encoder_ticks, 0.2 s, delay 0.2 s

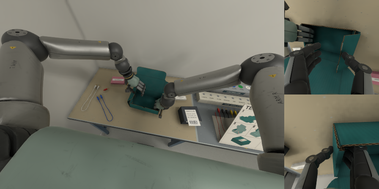R joints 93 15 -127 110 -53 -27 93, 480 -64 35, 31 3 -95, 4 100 4, 3, tips 0 -2 143, 23 20 145, 0 19 146, -23 18 146. L joints 98 42 -109 108 -58 9 62, 500 120 156, -2 -31 -95, 8 95 -31, 55, tips 0 37 145, 23 -37 147, 0 -36 147, -23 -36 146. Torso joints 807. Base. Head 11 56. Camera 126 14 701, 55 11 -83, 19 -98 0
3102,2221,607,3295,1440,1739,3104,3,0,-2,143,23,20,145,0,19,146,-23,18,146,3157,2523,804,3279,1385,2150,2759,55,0,37,145,23,-37,147,0,-36,147,-23,-36,146,807,0,0,2048,2174,2685

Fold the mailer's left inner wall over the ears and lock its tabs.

3102,2221,607,3293,1441,1740,3103,0,0,23,126,23,7,141,0,3,140,-23,3,140,3200,2666,765,3257,1382,2236,2610,56,0,38,146,23,-36,147,0,-36,146,-23,-36,147,807,0,0,2048,2174,2685
